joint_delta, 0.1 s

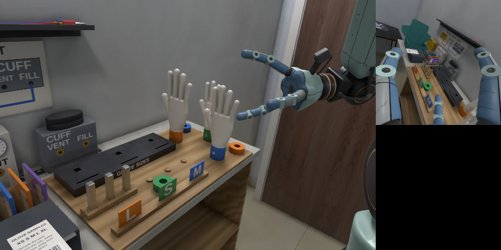R joints 71 18 135 64 104 -71, 259 -140 280, 67 74 -7, 74 -67 -2, 142, tips 0 -82 147, 71 41 147, -71 41 147. Torso joints 276. Camera 83 372 424, 50 -77 -40, -82 -57 7

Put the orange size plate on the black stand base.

Rt500501500i499500500m501500500
